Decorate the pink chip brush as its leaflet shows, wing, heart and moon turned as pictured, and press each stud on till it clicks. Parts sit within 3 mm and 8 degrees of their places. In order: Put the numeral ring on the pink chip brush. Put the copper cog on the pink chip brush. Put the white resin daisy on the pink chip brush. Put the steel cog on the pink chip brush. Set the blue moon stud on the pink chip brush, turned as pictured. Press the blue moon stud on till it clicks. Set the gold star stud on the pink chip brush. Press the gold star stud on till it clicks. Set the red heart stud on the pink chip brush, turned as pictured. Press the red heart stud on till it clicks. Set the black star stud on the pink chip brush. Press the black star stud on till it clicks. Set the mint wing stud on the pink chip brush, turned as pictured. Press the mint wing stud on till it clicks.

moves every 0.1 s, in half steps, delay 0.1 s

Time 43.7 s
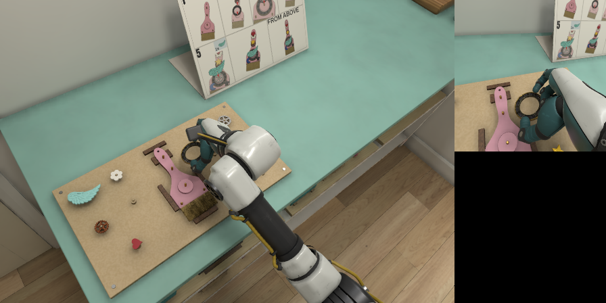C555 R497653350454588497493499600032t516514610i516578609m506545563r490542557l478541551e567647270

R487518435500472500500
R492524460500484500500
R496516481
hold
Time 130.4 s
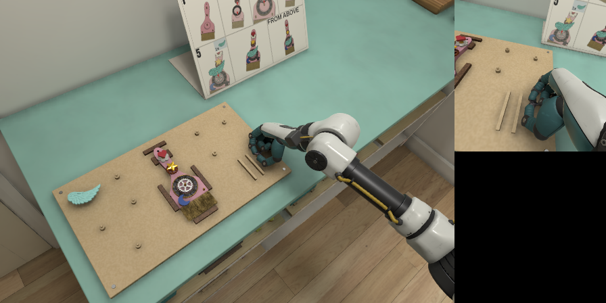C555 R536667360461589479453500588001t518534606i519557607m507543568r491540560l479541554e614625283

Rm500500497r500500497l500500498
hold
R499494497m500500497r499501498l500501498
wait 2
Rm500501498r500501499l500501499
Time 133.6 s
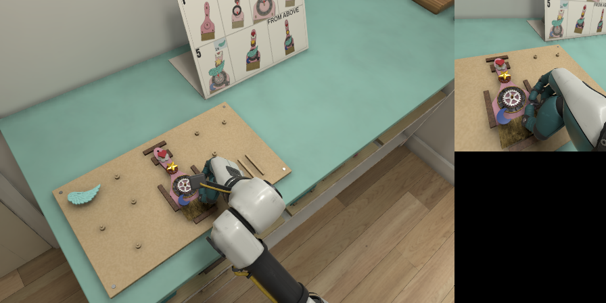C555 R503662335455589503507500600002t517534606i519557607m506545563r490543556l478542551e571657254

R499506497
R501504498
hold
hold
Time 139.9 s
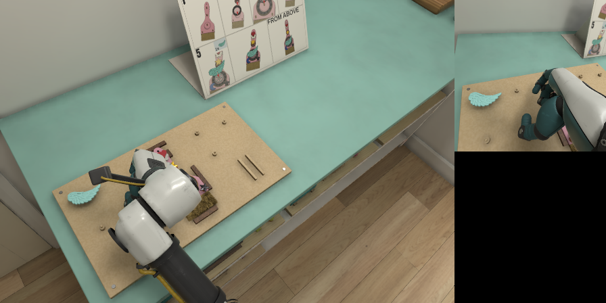C555 R461653329455589497496501600026t516519607i516575608m506544574r491540564l478539559e531643249

R399508483502494501500r500500502
R408512484502494501500
R435520487
R464524494499498502500
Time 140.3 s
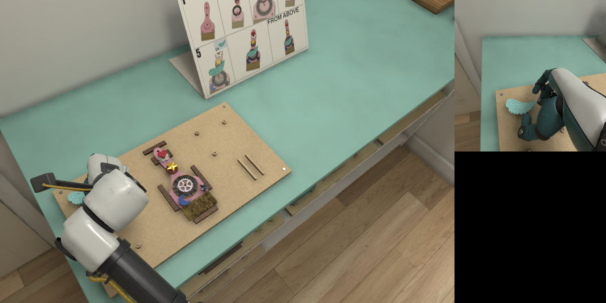C555 R444655326456589495491501600026t516518606i516575608m506543574r491540566l479539560e523636249

R486518496499498502500
hold
hold
hold
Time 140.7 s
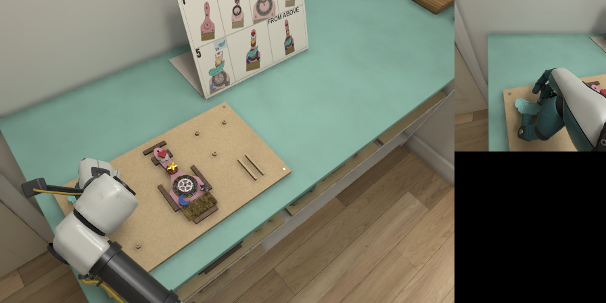C555 R441659326455589494490502600026t516518606i516575608m506543574r491540566l479539560e521634249

hold
R501506498503500502500
R503516499
R504524498504500500500
R501518498
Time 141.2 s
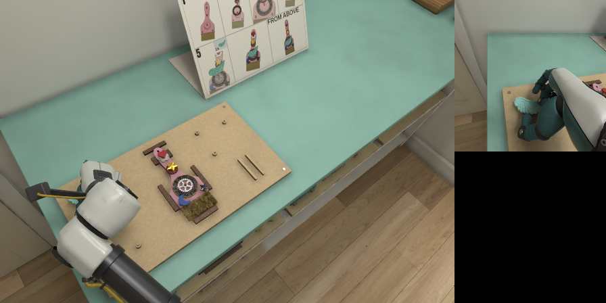C555 R441661326454589495490500600026t516518606i516575608m506543574r491540566l479539560e522635249

R500512496
R499502497
hold
Rt501506500i501494500
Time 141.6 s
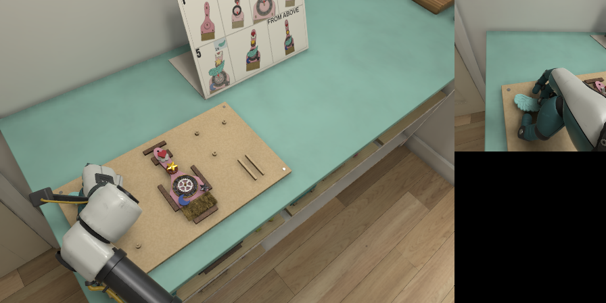C555 R441664326454589496490499600026t516518606i516575608m506543574r491540566l479539560e523636248

Rt501512500i501488500
Ri501488500
Ri502490500
Rt499496500i500499500
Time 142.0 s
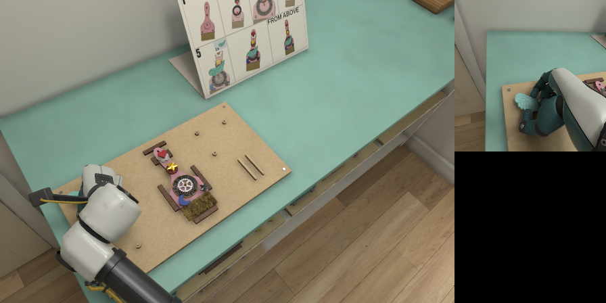C555 R441664326454589496490499600013t517527607i517565608m506543574r491540566l479539560e523636248

Rt500496499i501497498m500500499r499500499l500500499
Rt500500497i501495496m500500497r500500497l500500497
Rt500499499i500497498
Rt500503499i500496499m500500497r500500497
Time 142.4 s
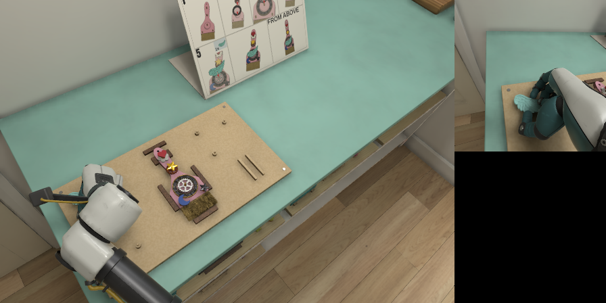C555 R441664326454589496490499600015t517524606i518563607m506543572r490540563l479540557e523636248

Ri500495499m500500497r500501497l500500498
Rt500504499i501494499m500500497l500500498
Rt500505498i501492498m500500497r500501498l500501498
Rt500506498i502491497m500500497r500501498l500501498
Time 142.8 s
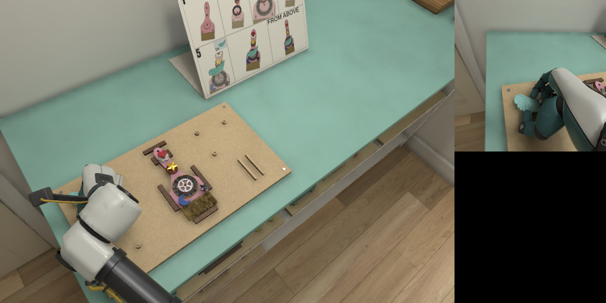C555 R441664326454589496490499600013t518525607i518563608m506544568r490541560l479540555e523636248

Rt499506497i502491496m500500497r499501498l500501498
R501488498
R501472498m500501498r500501498l500501498
R518452502500494500500i502489495m500501498r500501498
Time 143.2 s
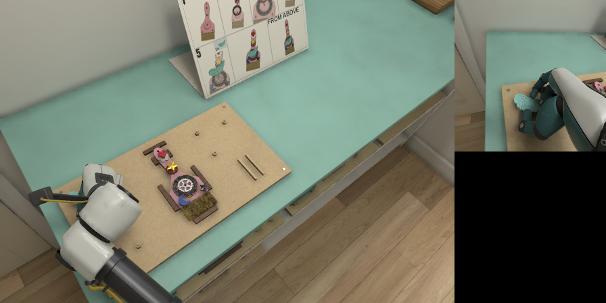C555 R441663326455589496490499600013t518526608i518563609m506544565r490542559l478541553e523636248

R546440506500484500500
R577446513500474500500
R595460518499466502500
R604478519497460501500
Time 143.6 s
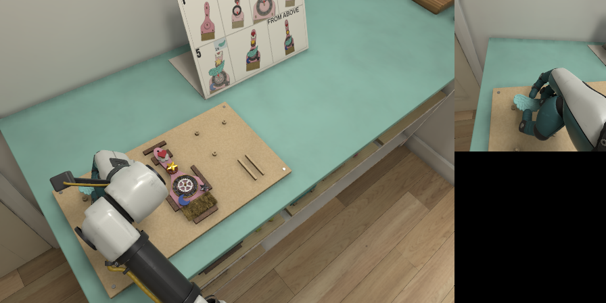C555 R454652329455589489475499597013t517526608i519563609m506545563r490542557l478542552e531641253

R609488519498458499500
R609494519498458499500
R610498517500458500500
R608504516500458500500
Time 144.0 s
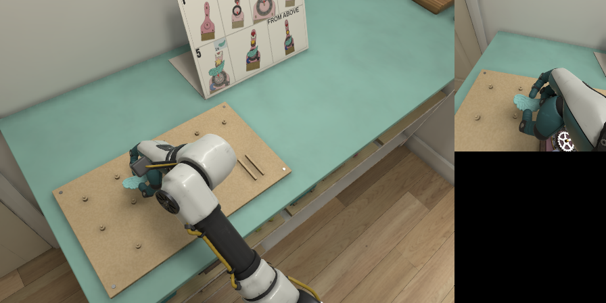C555 R476651332461589477448500586013t517526608i519563609m506545563r490542557l478542552e554646267

R604512516497460501500
R583518515497468501500
R553526510499480502500
R524524503500490500500
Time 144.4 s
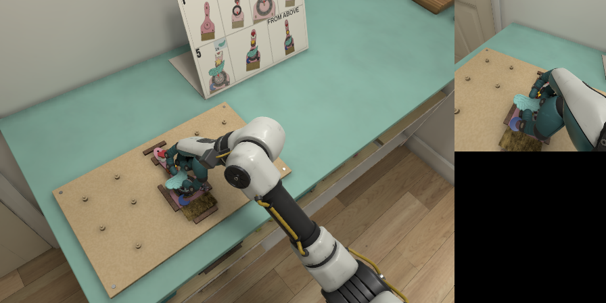C555 R493656335467589468431500572013t517526608i519563609m506545563r490542557l478542552e575643276

hold
hold
hold
hold
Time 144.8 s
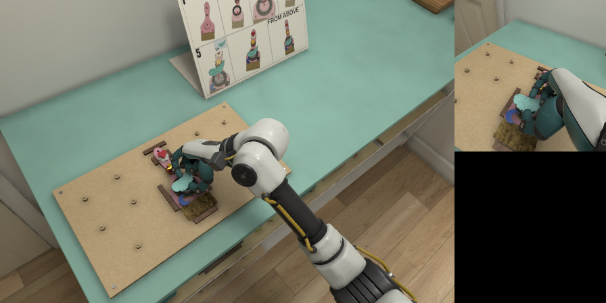C555 R494657335468589467430500571013t517526608i519563609m506545563r490542557l478542552e577643277

R503498499
R503502499
R503504499
R503504499500498500500
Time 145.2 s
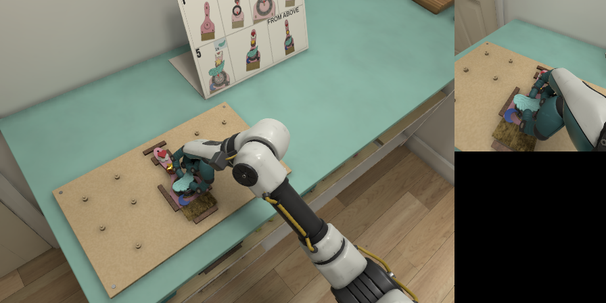C555 R494658335467589467430500571013t517526608i519563609m506545563r490542557l478542552e577643277

R503502499
R501502498
R499504497
R500506496
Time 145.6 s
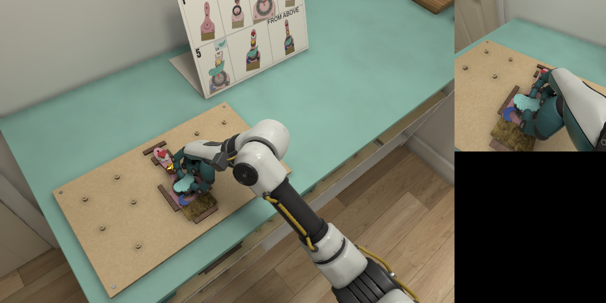C555 R495660336468589467429500570013t517526608i519563609m506545563r490542557l478542552e577643276

hold
hold
R501498498
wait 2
Rt500502499i500494497
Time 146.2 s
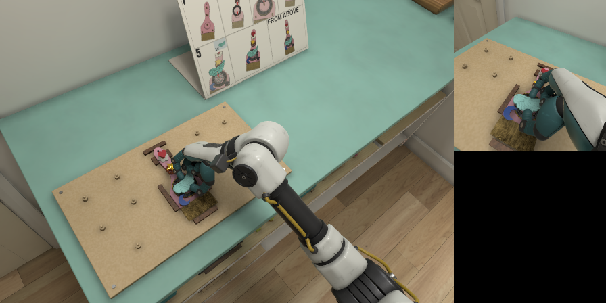C555 R495660336468589467429500570012t518527607i519564609m506545563r490542557l478542552e578644276

Rt499500500i500499500
Rt500498500i500502500
Rt499495500i500505500
R499498497t499490501i499512499m500499503r500500502l500500502
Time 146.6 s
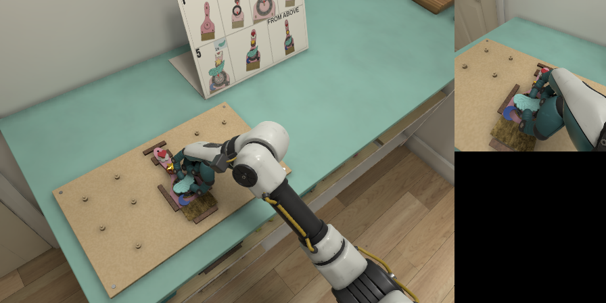C555 R495660336468589467429500570013t518526607i519564609m506545563r490542557l478542552e577644276

Rt499495500i498511499m500500506r500497503l500498504
Rt499498499i498505499m500500506r500498506l500499503
Ri499500499m500500506r500499505l501498504
Rt500501499m500499505r500500504l501499504
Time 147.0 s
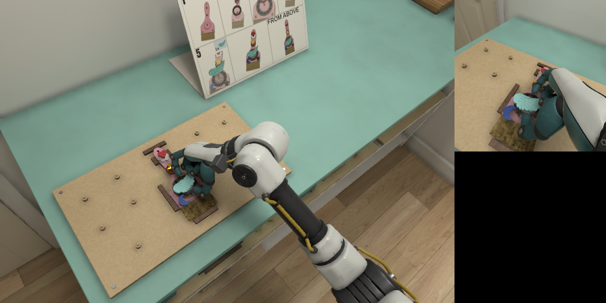C555 R495661336468589467429500570025t516519607i517575608m506544569r490540561l478540555e577644276

hold
Rm500500502r500500502
Rr500500502l500500501
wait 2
R499490497
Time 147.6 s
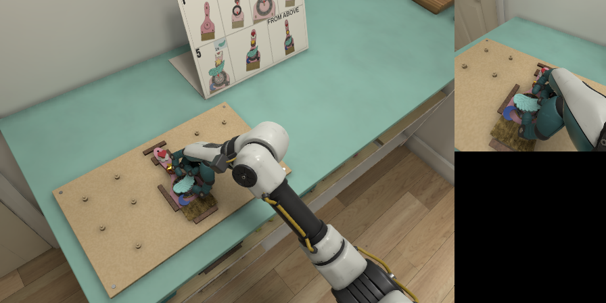C555 R495661336468589467429500570024t516520607i517574608m506543574r490540566l478539559e577644276

R499486497t500501500
R498486496t500503499i500497499r500500499
R496492495t500503500i500497500r500500501
Ri500498499r500500499
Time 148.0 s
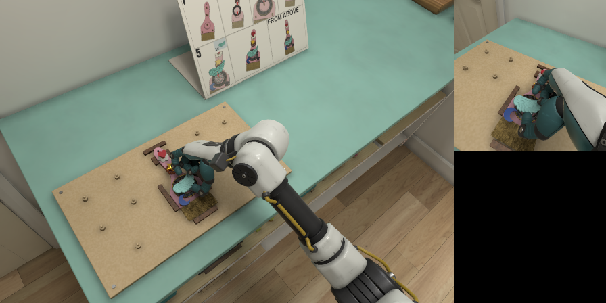C555 R494659335468589467429500571020t517522606i517572607m506544574r490540566l478539559e577643276

Rt500499500i500500501r500500501
Rt500501500i500498500r500500499
Rt501503500i501496501r500500501
Rt501504500i501495500
Rt501504500i501495500
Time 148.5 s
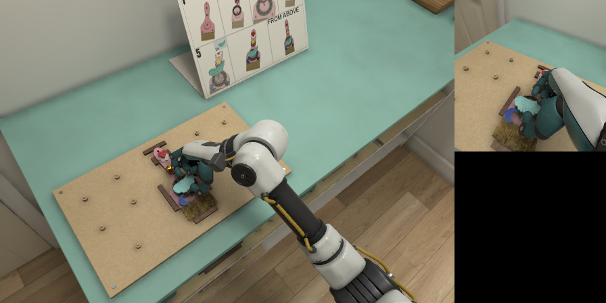C555 R494659335468589467429500570017t517524606i517569608m506544574r490540566l478539559e577643276

Ri500495500
Rt500502500i500495500
Rt500502500i500495500
Rt500503500i501495500
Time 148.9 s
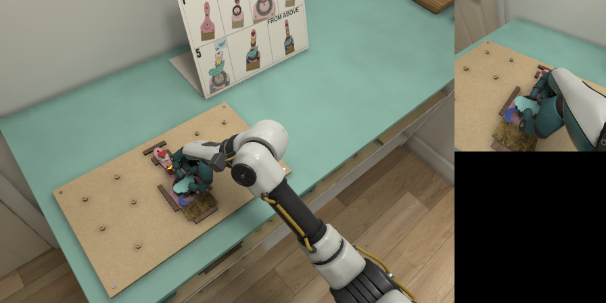C555 R494659335468589467429500570010t517528606i518563608m506543574r490540566l478539559e577643276

Rt500504500i501495500
Rt500504500i501495500
Rt500504500i500495500
Rt500503500i500495500
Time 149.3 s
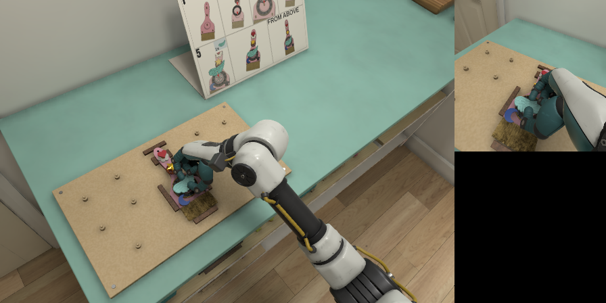C555 R494659335468589467429500570003t517532607i519557608m506543574r490540566l478539559e577643276

Rt500503500i500495500
Rt500503500
Rt500504500
Rt500504500
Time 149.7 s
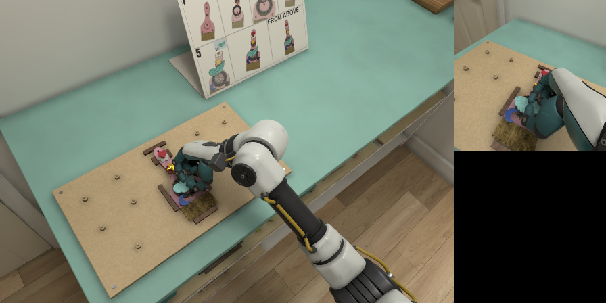C555 R494659335468589467429500570000t517535607i519552608m506543574r490540566l478539559e577643276

Rt500504500
R499498497t500505500
R499504497t500500499i500499499
R499508497t501502498i501496498r500500499l501500499
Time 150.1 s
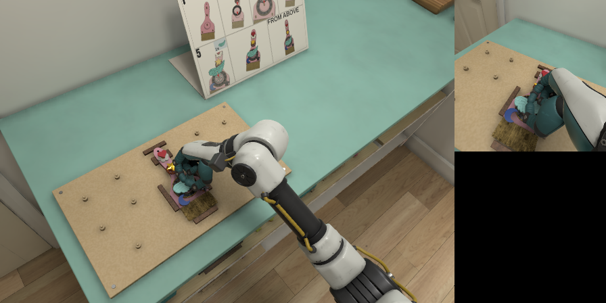C555 R494659335468589467429500570000t517540607i519552609m506543574r490540566l478539559e577644276

R501510498i501496498m500500497r500500497l501500498
R501512498t500504498i501495497l501500497
R502516497t500505498m500500497r500500497
R502518497m500500497r500500497l501500497
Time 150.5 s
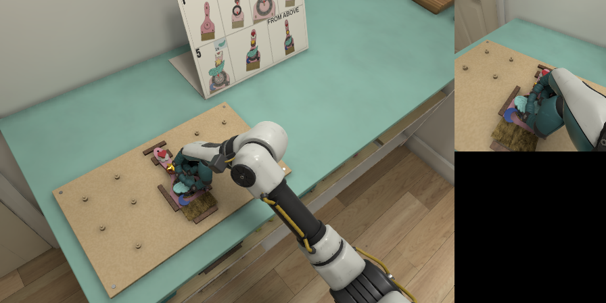C555 R494660336467589468429500570000t518539605i520551607m506544571r490540564l479539557e576644276

R502522497m500500497r500500497
Rm500500497r500500497l500500498
R502522497m500500497r500500497l500500498
hold
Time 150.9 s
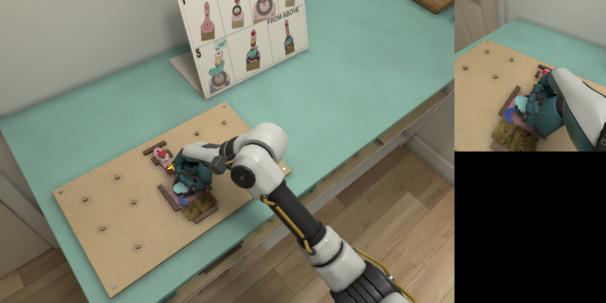C555 R494660335467589468429499570000t518540605i520551606m506544567r490540560l479539554e576644276

Rm500500497r500501497l500501498
hold
R502518497
R502502497m500501498r499501499l500501499
R502482497498502499500t500504499
R503452495497508501500t499496504i499504504m500500501r500500501l500500501
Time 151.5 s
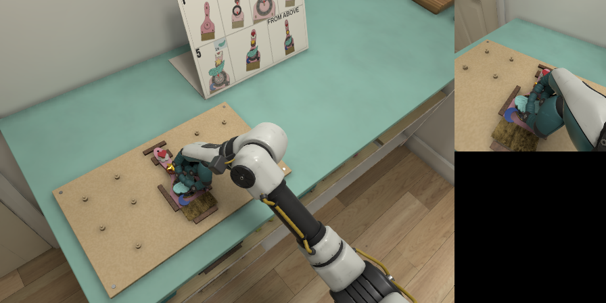C555 R494660335468589467429500570000t518540605i519551607m507544564r490541557l479541552e577644276

R505424492499518502500t497482509i497520509m500497504r500500504l501499505
R509424486499528502500t497471511i496530509m500499507r500499508l500499504
R511440483499536502500t496474508i497529507m500500506l500499503
R511454483499538502500t499484503m500501506l500500502
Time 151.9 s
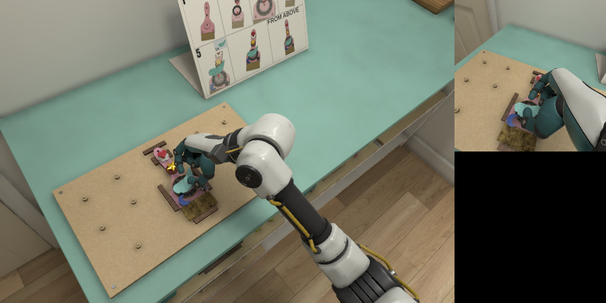C555 R495648334462588471440500580024t515519616i516574616m507543568r490540563l478540556e578643276

R512456481499540502500m500501505r500500502
R515458476498540503500l500500502
R518458471498540503500t500499500r500500501
R525452461499538502500l500500502
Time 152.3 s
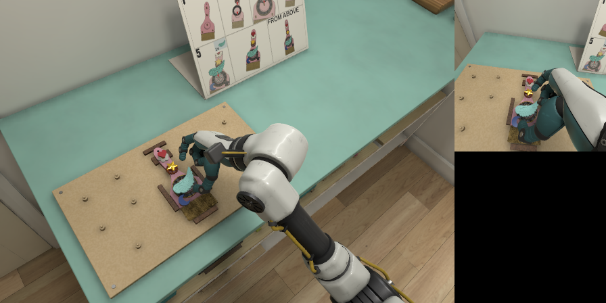C555 R497641332455587481462500592040t515509617i515585618m507544574r490540565l478540557e577646273

R531448455497534501500
R531456455498522499500l501500501
R524468463498510499500
R513482480
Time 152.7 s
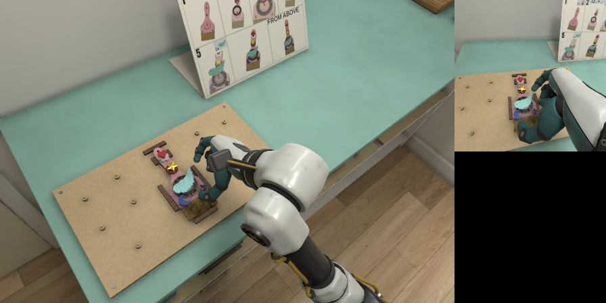C555 R503631323450586491485501599041t514509617i515585618m507544574r490540566l479540559e573649268

R505490492500500500500
hold
hold
hold
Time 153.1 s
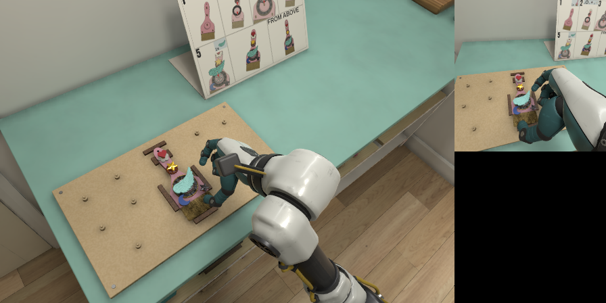C555 R504630322450586492485501599041t514509617i515585618m507544574r490540566l479540559e573649268

hold
hold
hold
hold
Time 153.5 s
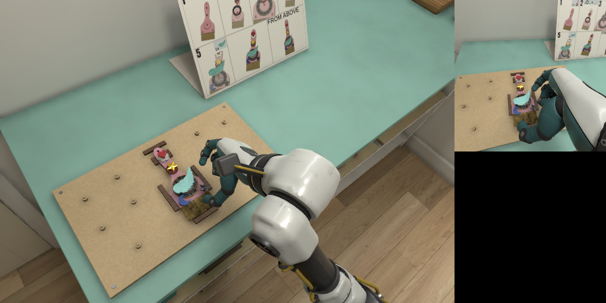C555 R504630322450586491485501599041t514509617i515585618m507544574r490540566l479540559e573649268

hold
hold
hold
hold
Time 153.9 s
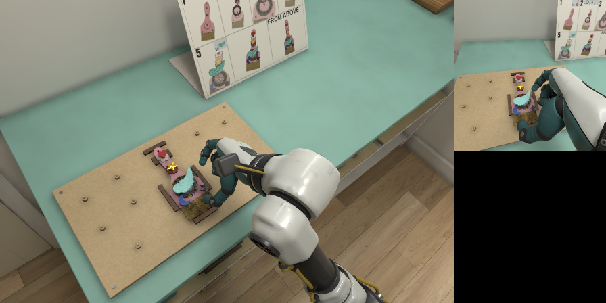C555 R504630322450586491485501599041t514509617i515585618m507544574r490540566l479540559e573649268

done
